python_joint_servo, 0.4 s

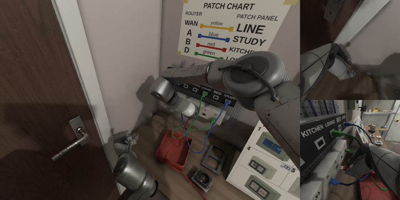R joints 106 6 -115 52 -85 100 5, 678 -8 967, 52 -24 -82, -41 -91 1, 3, tips 16 36 135, 20 60 137, 7 49 67, -11 47 60. L joints -7 6 -34 132 -51 -89 144, 489 237 919, 92 -11 -37, 3 -94 34, 12, tips 15 -30 135, 16 -70 136, 7 -47 80, -11 -44 71. Torso joints 716. Base. Head 19 37. Camera 137 30 1429, 76 26 -60, 32 -95 0
right.servo_j([1.848, 0.103, -2.014, 0.905, -1.482, 1.737, 0.086])
right.gripper.move(0.003)
right.move_thumb(0.016, 0.036, 0.135)
right.move_index(0.020, 0.060, 0.137)
right.move_middle(0.007, 0.049, 0.067)
right.move_ring(-0.011, 0.047, 0.060)
left.servo_j([-0.121, 0.101, -0.585, 2.301, -0.891, -1.549, 2.508])
left.gripper.move(0.012)
left.move_thumb(0.015, -0.030, 0.135)
left.move_index(0.016, -0.070, 0.136)
left.move_middle(0.007, -0.047, 0.080)
left.move_ring(-0.011, -0.044, 0.071)
torso.move(0.716)
base.move(0.000, 0.000, 0.000)
head.move(0.331, 0.642)

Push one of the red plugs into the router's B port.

right.servo_j([1.841, 0.100, -2.011, 0.880, -1.475, 1.742, 0.091])
right.gripper.move(0.000)
right.move_thumb(0.018, 0.056, 0.129)
right.move_index(0.021, 0.039, 0.128)
right.move_middle(0.007, 0.048, 0.068)
left.move_thumb(0.015, -0.030, 0.134)
left.move_index(0.016, -0.071, 0.136)
